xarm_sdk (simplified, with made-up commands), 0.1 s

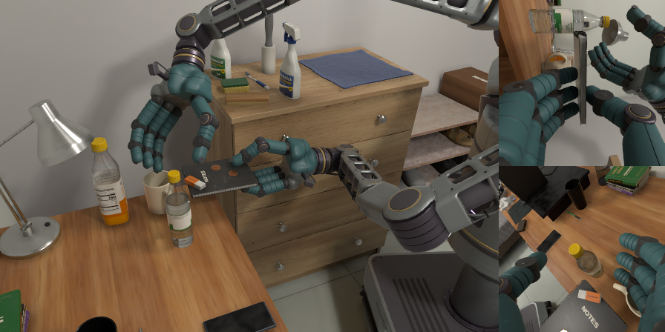R 960 39 239, 13 78 -61, 85 -40 -34, 128, tips 0 -79 232, 37 77 234, 0 77 234, -37 77 234. L 805 -94 113, 95 27 13, -12 -5 99, 6, tips 0 16 231, 37 -18 234, 0 -18 235, -37 -17 234. Camera 793 871 767, -2 -83 -56, -100 3 -1
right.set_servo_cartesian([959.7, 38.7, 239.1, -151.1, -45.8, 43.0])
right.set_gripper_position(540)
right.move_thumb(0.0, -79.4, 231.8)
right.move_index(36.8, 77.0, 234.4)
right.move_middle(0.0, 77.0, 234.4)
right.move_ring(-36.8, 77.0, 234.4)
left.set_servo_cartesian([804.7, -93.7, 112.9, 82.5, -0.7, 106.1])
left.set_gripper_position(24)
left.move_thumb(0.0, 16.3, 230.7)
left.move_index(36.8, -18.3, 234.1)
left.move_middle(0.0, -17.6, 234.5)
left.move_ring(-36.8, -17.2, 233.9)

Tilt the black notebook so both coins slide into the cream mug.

right.set_servo_cartesian([960.3, 38.4, 234.9, -151.5, -45.9, 42.7])
right.set_gripper_position(546)
right.move_thumb(0.0, -80.1, 231.6)
right.move_index(36.9, 77.8, 234.3)
right.move_middle(0.0, 77.8, 234.3)
right.move_ring(-36.9, 77.8, 234.3)
left.set_servo_cartesian([835.7, -102.7, 116.6, 82.8, -0.8, 109.1])
left.set_gripper_position(0)
left.move_thumb(0.0, -4.5, 220.5)
left.move_index(36.9, -5.8, 229.5)
left.move_middle(0.0, -4.0, 229.7)
left.move_ring(-36.9, -7.1, 229.9)
